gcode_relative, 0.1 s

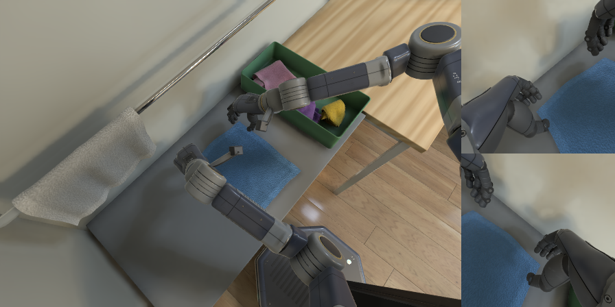R 578 -142 70, 3 12 -99, 98 18 5, 42, tips 15 18 124, 21 75 125, 4 76 125, -13 76 122, -28 77 109. L 580 44 71, 3 -12 -99, -98 18 -5, 42, tips 15 -19 124, 21 -75 125, 4 -76 125, -12 -76 122, -28 -77 109. Camera 315 171 775, 28 -28 -92, -74 -67 -3

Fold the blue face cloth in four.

T1 G91 G1 X6.6 Y0.2 Z-8.2 A-0.3 B0.7 C0.1 S41.9
T2 G91 G1 X7.1 Y0.4 Z-8.6 A0.4 B0.6 C0.0 S42.0
